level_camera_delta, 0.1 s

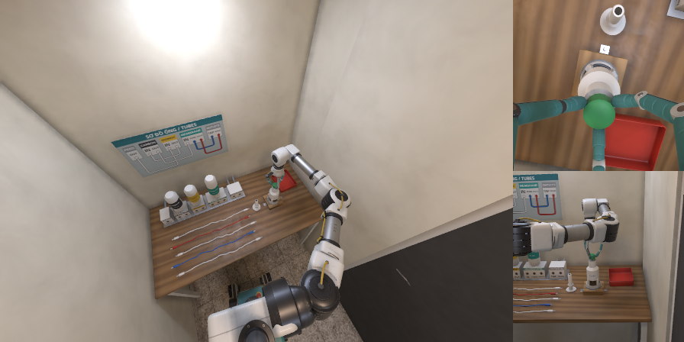R 126 979 635, 0 100 0, -11 0 99, 34, tips 0 -23 198, 21 12 199, -20 12 199. Base. Camera 1211, 0 79 61, 100 0 0

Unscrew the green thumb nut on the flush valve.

R500500500500566500505t500495500i503503499m495502500 B500500500
